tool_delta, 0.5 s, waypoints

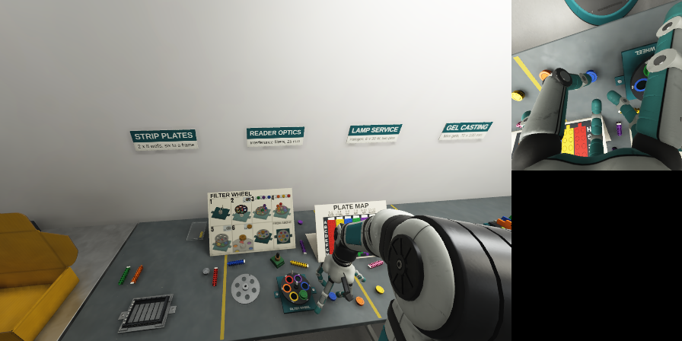R 282 675 389, -1 100 0, -45 0 89, 36, tips 0 -27 147, 112 -36 130, 15 21 147, -15 21 147, -113 -37 129. Base. Head -6 27. Camera 1602, 0 45 89, 100 0 0

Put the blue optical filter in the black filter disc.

R489495516501499505501t500500500i502500498m501500500r500501500l500500500 B500500500
